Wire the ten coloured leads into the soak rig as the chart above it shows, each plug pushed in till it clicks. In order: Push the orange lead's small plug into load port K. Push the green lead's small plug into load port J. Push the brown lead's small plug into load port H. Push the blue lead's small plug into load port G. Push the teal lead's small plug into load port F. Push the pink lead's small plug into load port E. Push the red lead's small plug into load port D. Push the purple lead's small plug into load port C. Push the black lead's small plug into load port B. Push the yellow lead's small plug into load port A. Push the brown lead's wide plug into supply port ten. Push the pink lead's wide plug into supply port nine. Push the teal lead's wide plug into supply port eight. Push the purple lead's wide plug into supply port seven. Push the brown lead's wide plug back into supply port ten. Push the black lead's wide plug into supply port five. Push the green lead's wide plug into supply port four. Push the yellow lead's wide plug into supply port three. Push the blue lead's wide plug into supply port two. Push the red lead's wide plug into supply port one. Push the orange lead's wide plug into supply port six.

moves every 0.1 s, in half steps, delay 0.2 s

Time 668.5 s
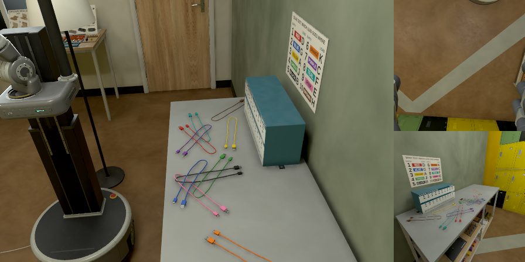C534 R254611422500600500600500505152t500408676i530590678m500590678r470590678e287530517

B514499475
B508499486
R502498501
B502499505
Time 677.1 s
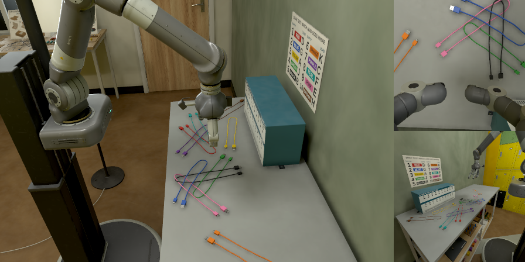C534 R507651462500600500496500600020t500474658i530623659m500517660r470623659e423533479

Rt500505500
Rt500501499i500501499m500497499r500501499
Rt500502500i500502498m500500499r500502498
Rm500501500
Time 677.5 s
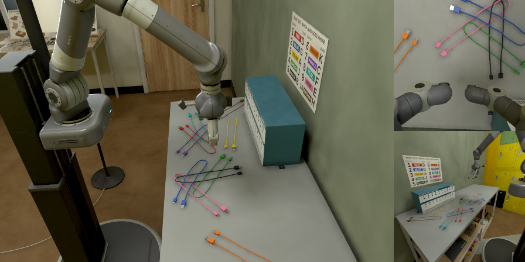C534 R507651462500600500496500600014t500479658i530623659m500517660r470623659e423533479

Ri500503497r500503497
R501508494500504502500t500501500
R504522481501512504500
R507540468499518506500i500504496r500504496
R511554455500518508500
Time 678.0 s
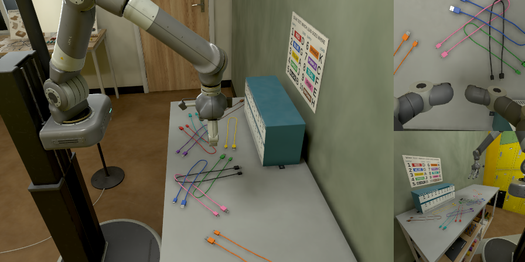C534 R507653461499600500498500600013t500481658i530622660m500517660r470622659e424533479

R513562446502520508500
R511570438502522508500
R513574436502524510500
R515576435502526510500i500503497
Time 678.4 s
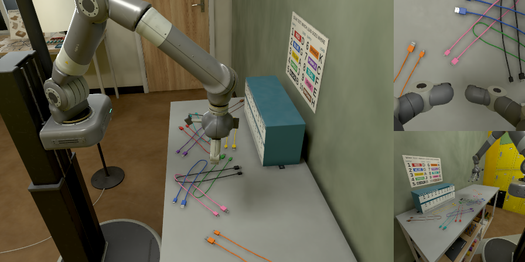C534 R509665450493600501514500599013t500481658i530622659m500517660r470622659e433540473

R514578433504526507500
R514578432504526507500i500504496
R514576433504526507500
R514576433504524507500i500503497
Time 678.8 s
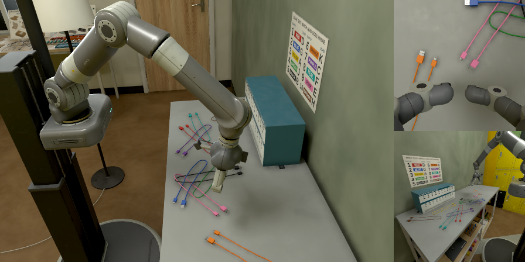C534 R512682436486599506534499594013t500481658i530621660m500517660r470622659e446555463

R511576438504522507500
R511576446503520505500
R508572459503516503500
R505566474502512502500i500503497
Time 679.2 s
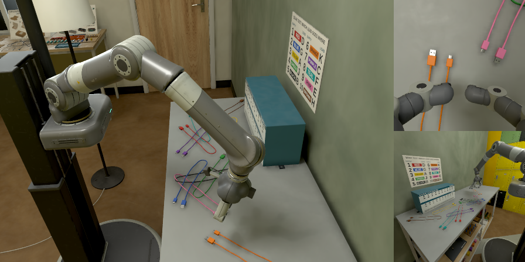C534 R515699422480597513550499586013t500481658i530621661m500517660r470622659e455575453

R503558487500508500500
R503548493
R502534498500502498500i500503497
hold
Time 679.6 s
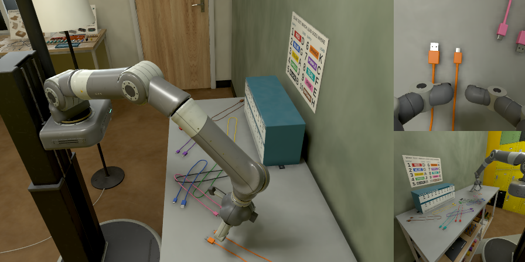C534 R516714417479596516557498582013t500481658i530619662m500517660r470622659e459592448

R500502500i500503497
Ri500506494
Ri500507494
R493504506t500501499m500499499r500502498
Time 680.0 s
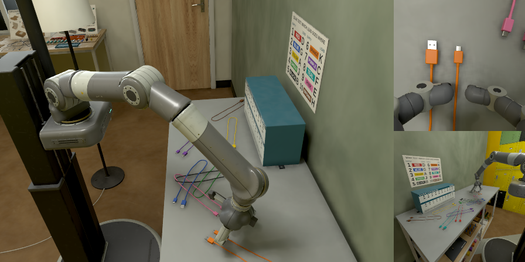C534 R516717417480597517558498581013t500481658i530618663m500517660r470622659e460595447

R479516515500502500500t500504498i500503497m500494497r500500499
R475524518t500501499i500502498m500498499r500503497
R482524512t500505498i500499501m500493497r500501499
R491520504t500501501i500504496m500500502r500505495
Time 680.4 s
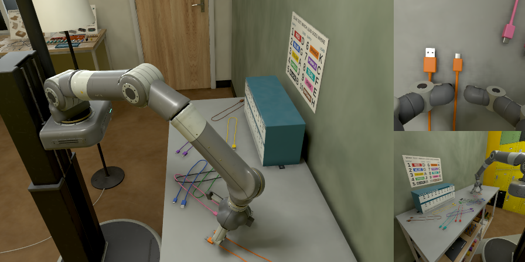C534 R513719419480597517559498581008t500482657i530622660m500514658r470620661e459593447

R496514501t500502500i500503497m500497500r500504496
R498510500t500499501i500504496m500503502r500508493
Rr500505496
Rr500504496
